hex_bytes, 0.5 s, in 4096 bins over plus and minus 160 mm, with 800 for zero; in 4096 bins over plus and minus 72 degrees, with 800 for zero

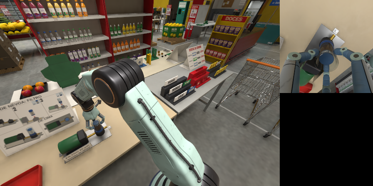R -291 594 388, 0 100 1, 67 1 -74, 47, tips 0 -31 145, 28 16 146, -27 16 146. Base. Camera 718, 0 65 76, 100 0 0

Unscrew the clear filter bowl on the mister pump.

7FE7FC7FF7FC80297B96F8006328BAA1992F93E5D2907939800800800
